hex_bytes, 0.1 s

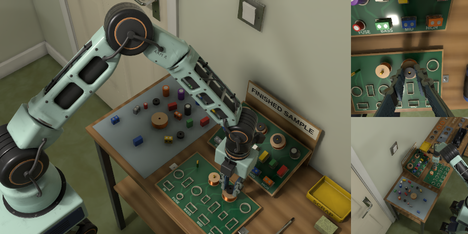R 144 1065 616, 0 100 0, 81 0 -59, 25. Base. Camera 1131, -1 77 63, 100 1 0

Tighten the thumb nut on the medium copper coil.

8008008008068078E0BF7800800800
